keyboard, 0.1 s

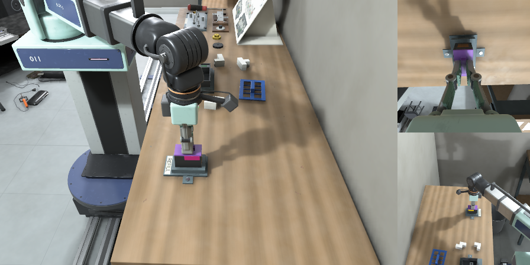R -33 457 494, 0 100 0, -4 0 -100, 9. Camera 531, -1 65 76, 100 2 0

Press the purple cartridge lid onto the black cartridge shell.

> f2 z23
